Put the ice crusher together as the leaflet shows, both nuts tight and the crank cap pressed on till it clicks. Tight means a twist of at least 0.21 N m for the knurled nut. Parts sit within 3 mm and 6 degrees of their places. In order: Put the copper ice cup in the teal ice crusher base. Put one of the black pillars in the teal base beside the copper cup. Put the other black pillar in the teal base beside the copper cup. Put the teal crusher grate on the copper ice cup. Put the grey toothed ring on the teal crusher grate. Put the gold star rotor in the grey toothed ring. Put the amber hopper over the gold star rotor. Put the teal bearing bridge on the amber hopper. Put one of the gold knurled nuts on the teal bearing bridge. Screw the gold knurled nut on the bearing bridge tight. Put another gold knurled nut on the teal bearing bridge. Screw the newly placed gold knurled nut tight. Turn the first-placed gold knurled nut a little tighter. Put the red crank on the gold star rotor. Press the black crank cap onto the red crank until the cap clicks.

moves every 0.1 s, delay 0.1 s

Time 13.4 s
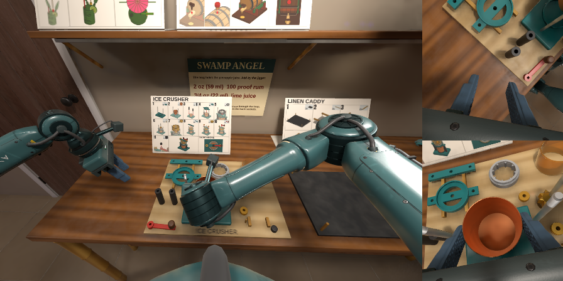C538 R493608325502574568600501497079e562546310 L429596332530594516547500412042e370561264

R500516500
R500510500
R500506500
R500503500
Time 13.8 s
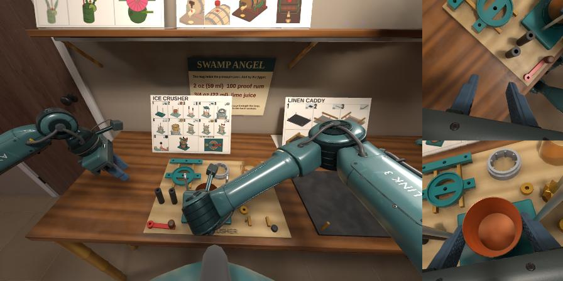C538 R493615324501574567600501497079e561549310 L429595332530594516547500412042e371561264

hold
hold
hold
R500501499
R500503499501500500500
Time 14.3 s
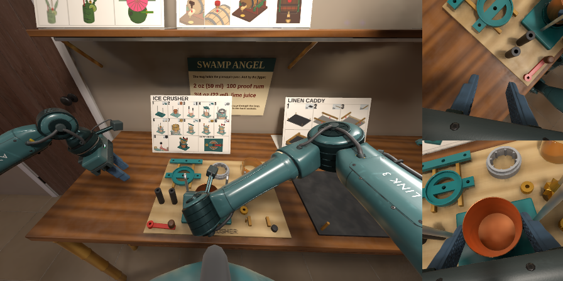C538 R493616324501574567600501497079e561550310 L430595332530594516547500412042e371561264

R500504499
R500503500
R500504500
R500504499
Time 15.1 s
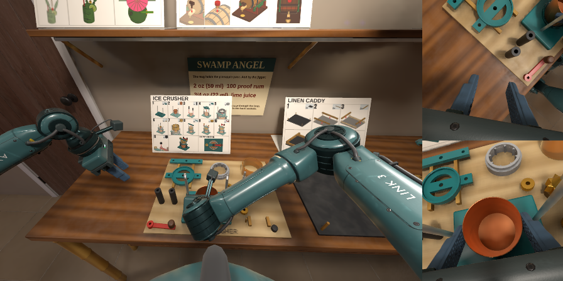C538 R493619324501573568600501497079e560552310 L430595332530594516547500412042e371561264

hold
hold
R500501500500500500510
R500501500500500500508
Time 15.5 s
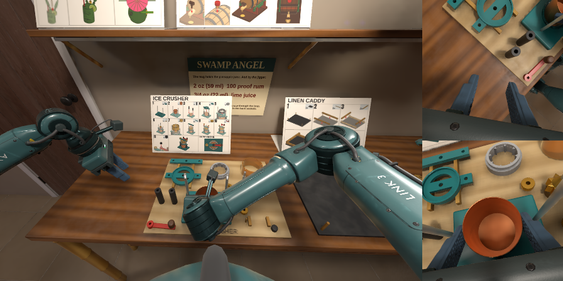C538 R493619324501573568600501497080e560552310 L430595332530594516547500412042e371561264

hold
hold
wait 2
R500490491
R500479482
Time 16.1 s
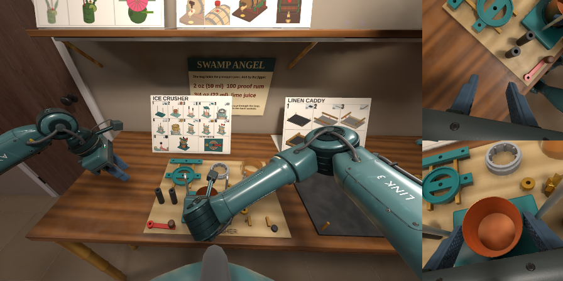C538 R493619324501573568600501497087e560552310 L430595332530594516547500412042e371561264

R499471479
R499466482e493475502
R499458490e495461501 Le500497500
R500451497e502461500 L501501500
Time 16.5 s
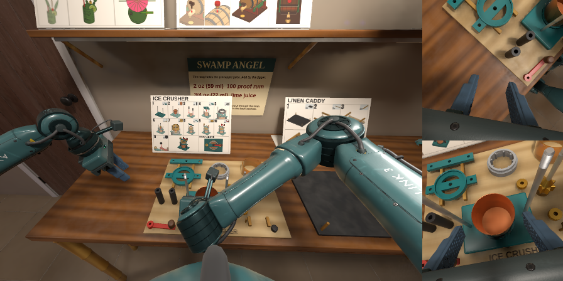C538 R493606316501573568600501498087e559547310 L430595332530594516547500412042e371561264

R501450500499500500500e509467498 L511506498501500499500
R504453503499499500503 L523513496502500498500
R512467509498497500500 L535520495502500496500
R523481517496495500500 L542523493503500495500
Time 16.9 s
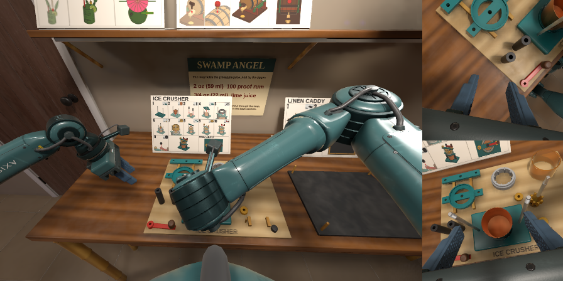C538 R494586316500574567600501499090e561532310 L436599331532593518547500412042e371562265

R534496524494493500500 L546525493503500494500
R541505528493491500504 L544524493503500494500
R544509530493490500500 L535519494502500496500
R545509530493490500503e560505469 L524513496502500497500
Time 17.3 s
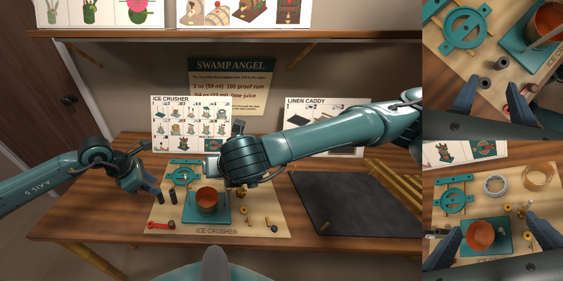C538 R509585327494580560600501510094e584531304 L454610328540589521547500412042e376571268

R545509530493490499500e551504468 L512507498
R545509531493490499503e542505469
R545509530493490498500
R545509530493490498500
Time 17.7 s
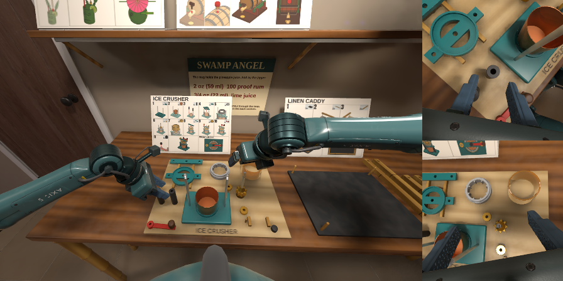C538 R528589340487586550597501524100e606533291 L459612328541588522547500412042e378574269

R545509530494489498500
R546509531494489497505
R545508530494490497500
R542507528494491497500
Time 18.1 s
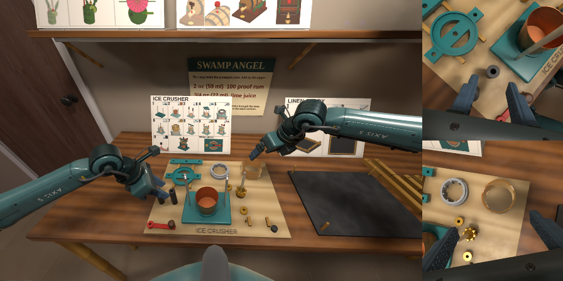C538 R548593353484591538592500538105e614536283 L459612328541588522547500412042e378574269

R534506522496492497500e500500500
R523505515497494498500
R512502508
hold
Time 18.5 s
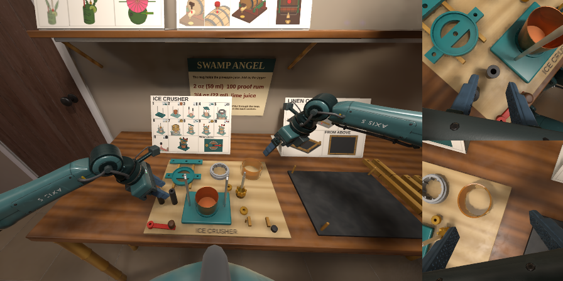C538 R561596361483594530588500547105e615537282 L459612328541588522547500412042e378574269

hold
hold
hold
L505507503
L509514506
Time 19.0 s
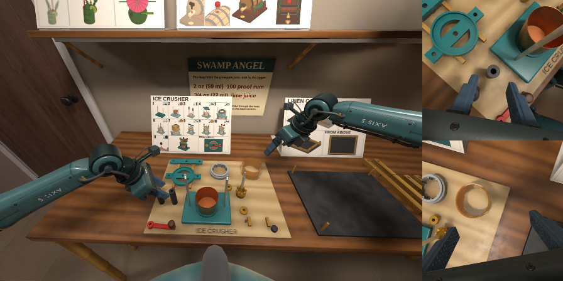C538 R561596361484594531588500547105e614537283 L459612328541588522547500412042e378574269

L510518506
L509517505
L507516504
L506514503
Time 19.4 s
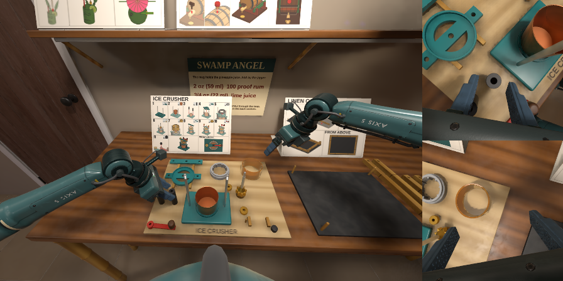C538 R561596361484594531588500547105e614537283 L462619330541588522547500412042e382579271

L504509502
hold
hold
L499500500501500500460
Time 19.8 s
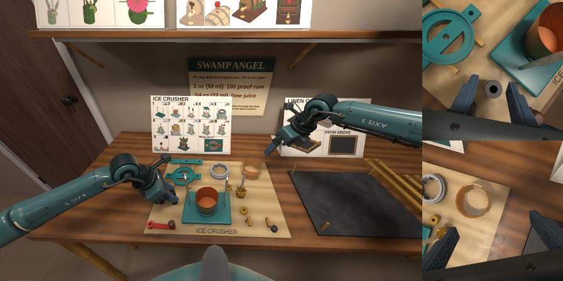C538 R561596361484594531588500547105e614537283 L464623331541588522547500412042e383581272

L500500500501500500460
L500500500500500500460
hold
hold
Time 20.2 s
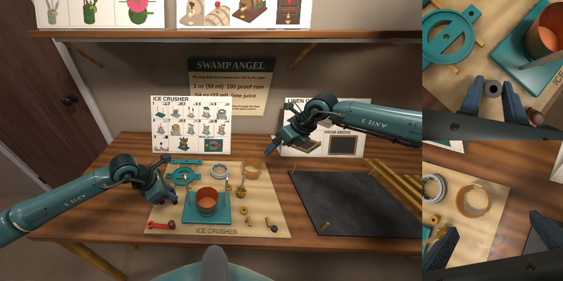C538 R561596361484594531588500547105e614537283 L464623331541588523547501412023e383581272

hold
hold
hold
L500488500
L500476500
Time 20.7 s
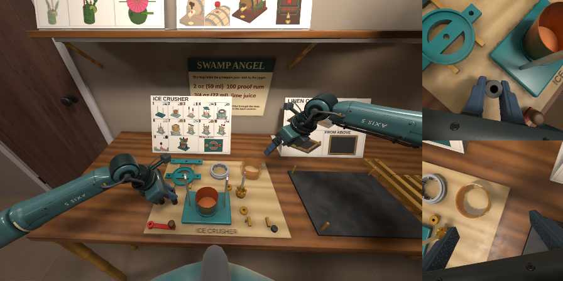C538 R561596361484594531588500547105e614537283 L464622331541588522547500412020e383581272

L500463501
L500456500
L500450500
L500448500
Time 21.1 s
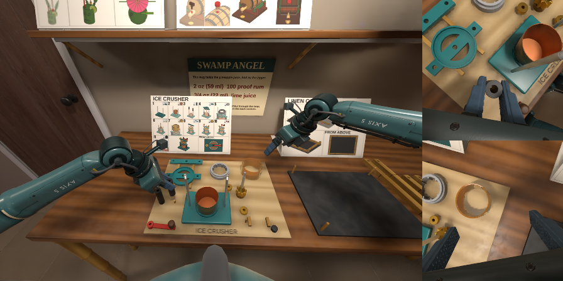C538 R561596361484594531588500547105e614537283 L464606331541588523547501412020e383576275

L500446501
L501447501
L506453500500501500500
L513460498500502500500
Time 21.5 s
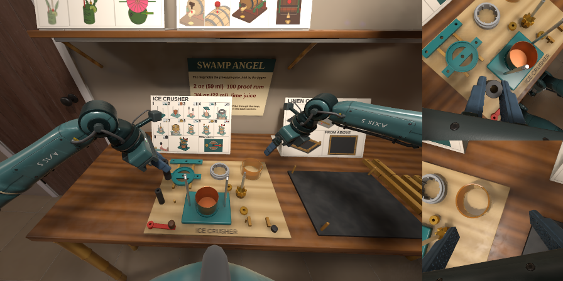C538 R561596361484594531588500547105e614537283 L464584331541588523547501412020e384569282

L527471496500504500500
L539482494500506500500
L548489494500508500500
L552490493500508500500
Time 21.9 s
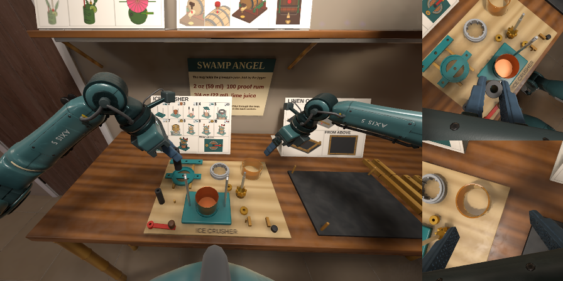C538 R561596361484594531588500547105e614537283 L477573329542588520541501409020e393565293

L553490492500508500500
L551490492500508500500
L544492493500507499500
L537494494500506499500
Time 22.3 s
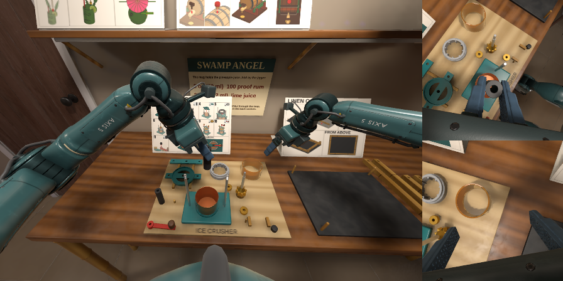C538 R561596361484594531588500547105e614537283 L499569326544589514530500405020e411562305

L529499496500505499500
L524503497501504500500
L514511498500502500500
L506515499
